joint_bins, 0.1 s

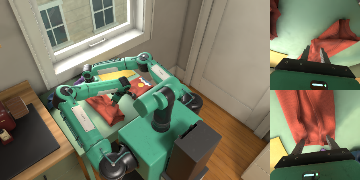R joints 92 10 -104 64 98 -78 54, 704 -20 777, 0 0 -100, 1 100 0, 78. L joints 103 0 -110 100 -95 81 -56, 511 -77 807, 27 17 -95, -42 91 5, 37. Torso joints 490. Base. Camera -249 412 1912, 51 -44 -74, -65 -76 1

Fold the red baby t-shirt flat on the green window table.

128 128 128 128 128 128 128 182 127 128 127 128 127 127 128 87 128 128 128 128
